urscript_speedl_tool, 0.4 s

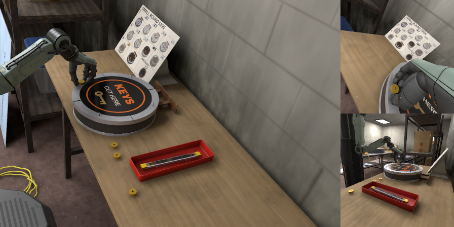R -263 808 1262, 0 100 0, 63 0 78, 32, tips 19 30 149, 31 82 150, 8 82 150, -13 49 79. Base. Camera 908, 9 59 80, 99 -16 0

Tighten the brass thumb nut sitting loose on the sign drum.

speedl(in_tool([0.000, 0.000, 0.000, 0.00, 0.00, 0.00]), a=5)
rq_move(194)
set_thumb([-0.001, 0.010, 0.000])
set_index([0.000, -0.010, 0.000])
set_middle([0.000, -0.007, 0.000])
set_ring([0.000, 0.000, 0.000])
set_base([0.000, 0.000, 0.000])
